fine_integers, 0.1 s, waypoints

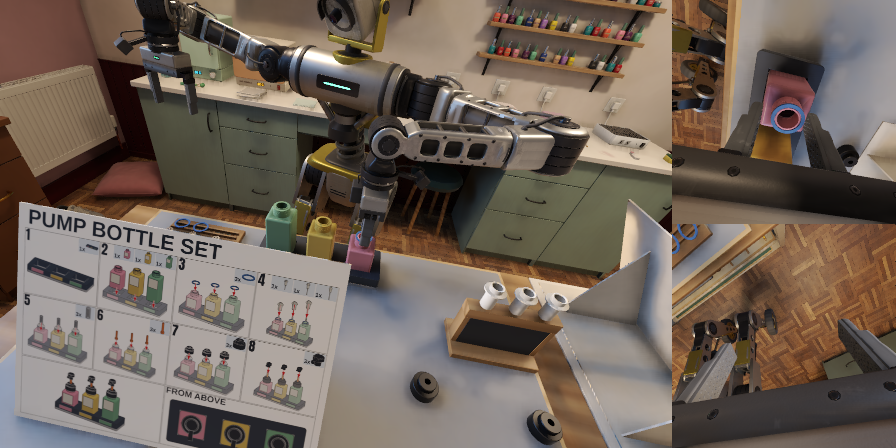R 300 -360 250, 0 0 -100, 0 -100 0, 110. L 351 216 132, 1 0 -100, 94 33 1, 45. Base. Camera 837 343 533, -73 -30 -62, -45 88 11
29964,-36019,24961,-31411,-1,-10,11000,35142,21616,13200,18192,25571,71,4501,0,0,0

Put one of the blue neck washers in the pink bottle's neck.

30004,-35953,24963,-31410,-1,-8,11000,35135,21622,13193,18322,25538,-21,4499,-1,-1,-3
